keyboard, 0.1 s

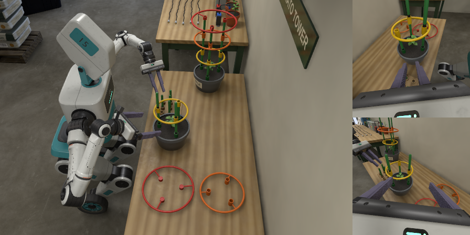R -130 989 885, 65 52 55, 62 5 -78, 128. L -99 1112 1248, 31 69 -66, -91 0 -42, 30. Base. Camera 1333, 0 73 68, 100 1 0

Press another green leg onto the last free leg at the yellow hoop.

L> d1 f16 w16 e1
